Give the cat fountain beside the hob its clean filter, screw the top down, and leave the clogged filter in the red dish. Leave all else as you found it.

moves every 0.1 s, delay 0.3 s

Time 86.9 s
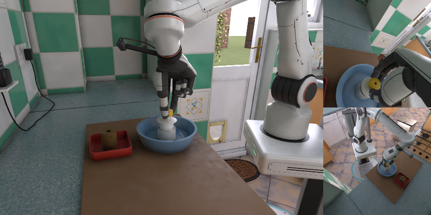C521 R506563411498600500539500592027t519541676i534589678m509589677r486561579l469559572e591470424

R501502503499553499500
R501502503499552499500t507523494m500492497
R501501503499542499500t503511498i499495499m500496499
R501500503499529499500t499500500i500501500m500499500
R502500503499511500500t500499500m500501500
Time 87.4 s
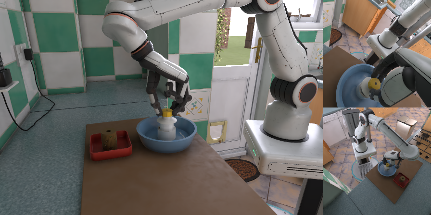C521 R506563411499600501598500518027t519541676i534589678m508589677r486561579l469559572e573478425

R502500502499494500500t501498500i500502500m500501500
R501500501499476501500t502498500i500502500m500502500
R501500501499460500500t501497500i500504500m500503500
R502500501500451500500t502495500i500506500m500507500r500497504l501497503
R502500500501448500500t502497500i500506500m501507500r500497509l501497508
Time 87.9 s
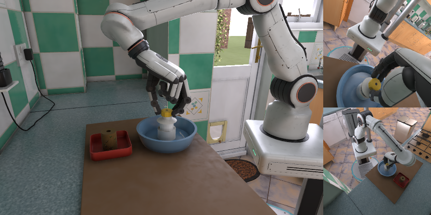C521 R506563412500600501600500494032t518538676i534591678m508591678r486561579l469559572e572479429

R502499500501447500500m501504500r500500507
R501499500501448500500r500499504
R501499500501447501500r500500503l500500502
R502498500501447501500r500500503l500500502
R502498500501447501500r500500503l500500502
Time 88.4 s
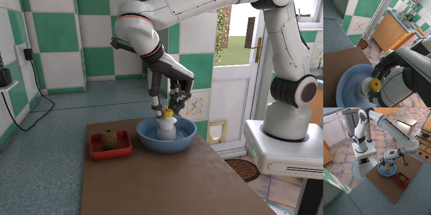C521 R506563412500600499564500577043t521534676i534598678m509599678r486559588l470556580e580475422

R502499500500446501500r500500503l501500503
R502499500500447501500
R502498500500449501500r500499502
R502498500500450501500
R502499501499451501500
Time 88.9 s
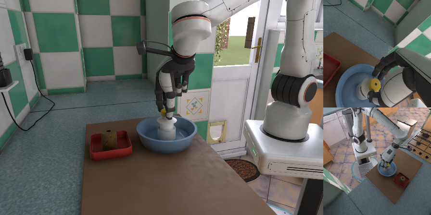C521 R506563412500600500468500595044t521534676i534599678m509599678r486558592l470556584e603466429

R502499501499454501500
R502498501499462502500
R501498501499470502500t501504500i499496500m500496500
R501499501499474501500t501510500i499491500m500490500
R501499501499477501500t501506499i499498500m500498499
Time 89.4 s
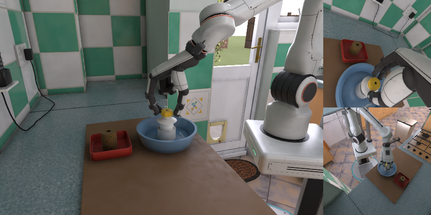C521 R506563412501600501406501534044t521534676i534599678m509599678r486557594l470556584e627464442

R500499501499480501500t500499500i500500501m500499500
R500498501499484501500t500506499i500496499m500496499r500500499
Rt501521495i499488497m499488497r500500496l500500497
R500499501t503534489i498483495m499483494l501500496
R500499501499500500500t503533488i498484495m499485494r500500496l501501496
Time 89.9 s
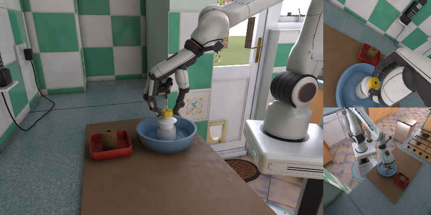C521 R506563411500600501401500489034t522539676i533594678m509594678r486557594l470556584e633464442

Rt502527491i498487496m500488495r500500496l501501496
Rt502524493i498488497m500489496r500500496
R500500501499503500500t502528491i498486496m500487495r500501496l500501497
R500501500500510500500t501523493i498488497m499489496r500501496l500501497
R500501500500516500500t502524493r499501496l500501497
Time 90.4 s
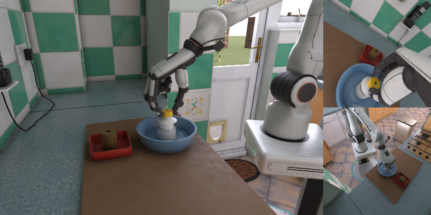C521 R506563412500600500401500485027t522543676i534591678m509590677r486557587l470557579e634464442

R500502500500519500500t502526492i498487497m499488496r499501496l500501497
R500502501500521500500t503528491i498486496m500487495l500501497
R500502501500526500500t503527491i498487496m500488495r500502498l500501498
R500502501501530499500t503525492i498488496m500489496
R500502501501537499500
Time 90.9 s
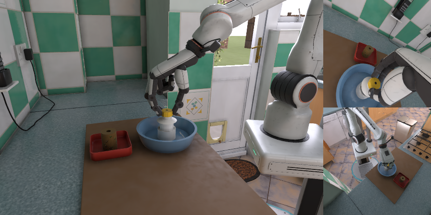C521 R506563411500600499401500510027t521542676i533591678m508590677r486558581l469559574e633464443

R500502501501543499500t503524493i499489497m500490496r499502499
R500502501501546499500
R500502502500548499500t503524493
R499503502500549498500t503523493i498490497
R499503502500548498500
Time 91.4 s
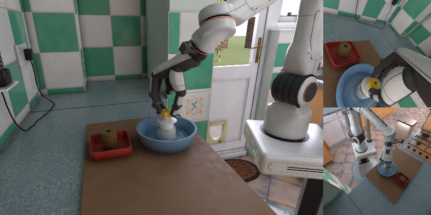C521 R506563411499600499429500570027t521542676i534590678m509590677r486561579l469559572e622464440

R500503502501548498500i498491497m499491497
R500503502500549498500
R500503503500550498500
R501504503500549498500t505525492i498490497
R501504503500549499500
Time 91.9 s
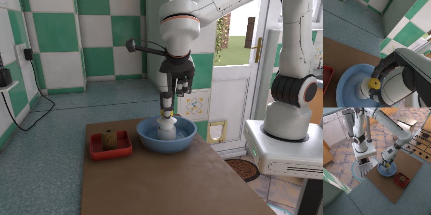C521 R506563411499600500512500599027t520541676i534590678m509589677r485561579l469559572e597468426

R501504503499549499500
R501505503499550499500t506528491i499490497m500490496
R502504503499548498500i499489497m500489496
R502504502499546499500t510528492
R502504502499542499500t512528491i498491497m499487495
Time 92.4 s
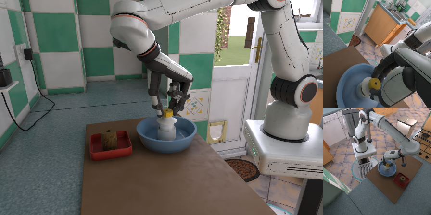C521 R506563411499600501587501549027t518541676i533589677m508590677r485561579l469559572e577477423

R502503501498531499500t515528492
R502503501498520500500t518527492
R502503500499510500500
Rt522526493
Rt523527492m499486495
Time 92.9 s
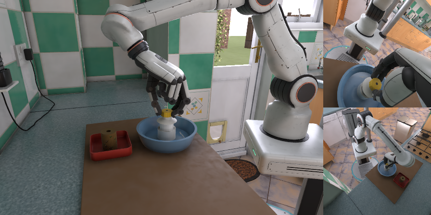C521 R506564412501600501598500481025t510543675i534588677m509591677r485561579l469559572e571479430

hold
Rt515516496i498494498m500491497
R502502502t502503500i500499500m500499500
R502501502t500499500i500501500m500501500
R502500502t500499500i500501500m500502500
R502497501500502500500t501501500m500500499
R501489501500503500500t501500500m500501500
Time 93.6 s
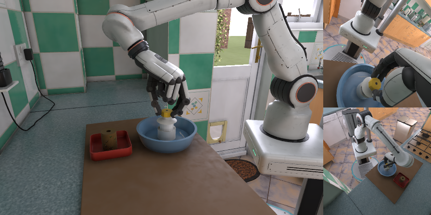C521 R506564411500600501597500477026t510543675i535588677m509591678r485561579l469559572e572479431

R502479501499506500500t503495500i500506500m500505500r500499501l500499501
R506468502499509501500t507488501i500513501m500511501r500498506l501498505
R511462503500510501500t508484501i499517501m500515500r500498505l501498504
R518461505500512500500t507485501i499516501m500514500r500498509l501498507
R524463506500513499500l500499505
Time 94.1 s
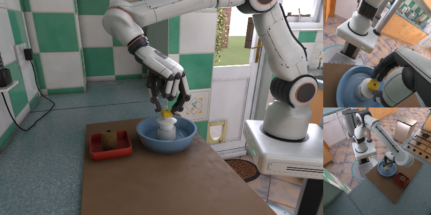C521 R506559412501600500596499471031t511540675i535591677m509594677r485561580l469559572e573478432

R526467506500512499500t503496500r500499506l500500504
R523472506500511499500l501500502
R518479505500508499500t501500500r500500503l501500502
R511488503500505499500l501500502
R506495501l501500502
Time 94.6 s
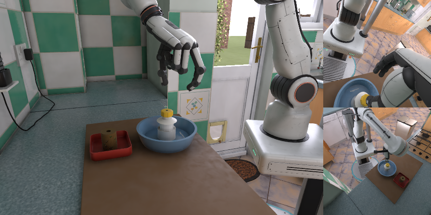C521 R516539414500600500587500451070t520521676i534612678m509612678r486557591l469556581e587470436

Rl501499501
hold
hold
hold
hold
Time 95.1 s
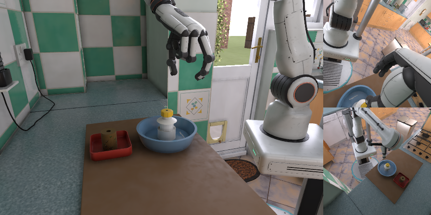C521 R521533415500600500582500443070t521521676i534612678m509612678r486557594l470556584e593468437

hold
hold
hold
hold
R501499501
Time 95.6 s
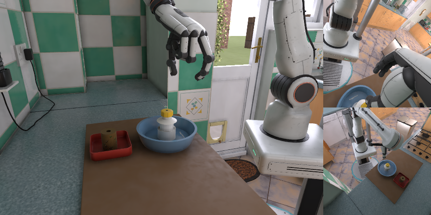C521 R521533415501600500582500443070t521521676i534612678m509612678r486557594l470555584e593468437

hold
hold
hold
hold
hold
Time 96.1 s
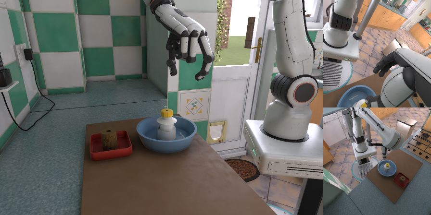C521 R521533415501600500582500443070t521521676i534612678m509612678r486557594l470555584e593468437

done
